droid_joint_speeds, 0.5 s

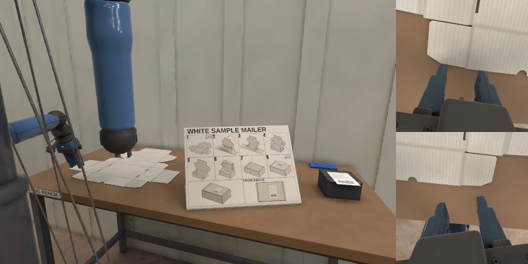R joints -33 -3 113 -1 -107 20, 369 -32 995, 4 1 -100, 22 -98 0, 40. L joints 5 -19 113 6 -80 -10, 373 216 924, 25 -9 -96, -10 -99 7, 40. Torso joints 845. Base. Camera -444 -572 1296, 94 25 -22, 26 -97 -1

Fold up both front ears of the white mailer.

[0.00, -0.01, 0.01, 0.00, 0.00, 0.00, 0.57, -0.01, 0.00, 0.01, 0.00, 0.00, 0.01, 0.58, 0.000, 0.046, 0.097, 0.037]
